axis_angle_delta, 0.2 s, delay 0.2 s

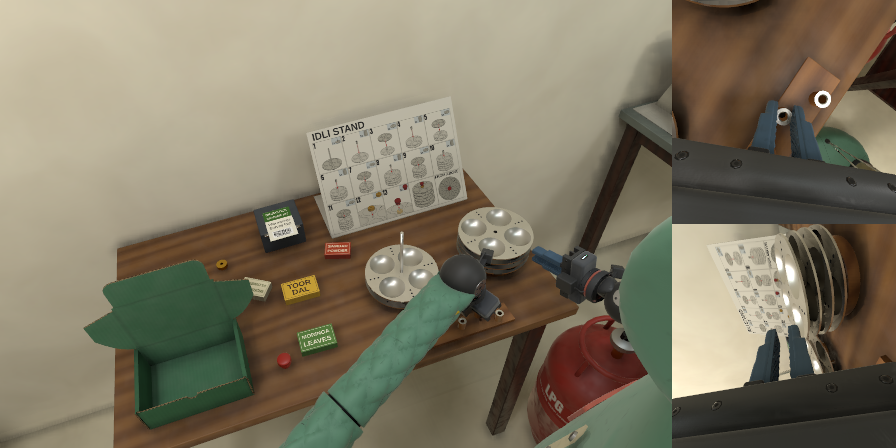R 492 -467 134, 98 1 -21, -21 0 -98, 12. L 508 -316 38, 4 -41 -91, -99 -11 1, 16. Base. Camera 100 246 991, 63 -33 -71, -54 -83 -9

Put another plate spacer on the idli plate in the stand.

right position: 0.0 0.0 0.0; rotation: 0.16 0.07 0.99 0.3
left position: 2.5 1.1 5.8; rotation: 0.04 -0.08 1.00 3.9; gripper: 0.0
base: 0.0 0.0 0.0
